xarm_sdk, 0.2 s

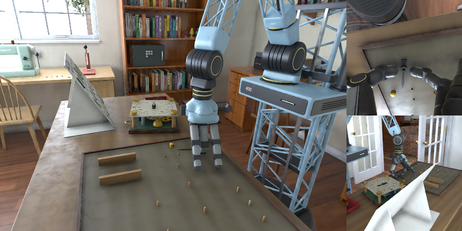R 541 124 17, 0 0 -100, 34 94 0, 24, tips 0 -25 158, 30 125 157, 0 22 160, -30 124 157. Base. Camera 912 663 396, -42 -83 -38, -89 45 2
arm.set_servo_cartesian([541.3, 124.0, 17.3, 179.9, 0.2, 159.9])
arm.set_gripper_position(133)
arm.move_thumb(0.0, -24.9, 158.5)
arm.move_index(30.3, 124.8, 156.8)
arm.move_middle(0.0, 22.2, 160.4)
arm.move_ring(-30.3, 124.2, 157.2)
base.move(0.0, 0.0, 0.0)

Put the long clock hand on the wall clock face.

arm.set_servo_cartesian([541.3, 124.1, 17.3, 179.9, 0.2, 159.9])
arm.set_gripper_position(75)
arm.move_thumb(0.0, -19.3, 158.5)
arm.move_index(30.3, 124.7, 156.8)
arm.move_middle(0.0, 17.5, 160.4)
arm.move_ring(-30.3, 123.9, 157.6)
base.move(0.0, -0.1, 0.0)
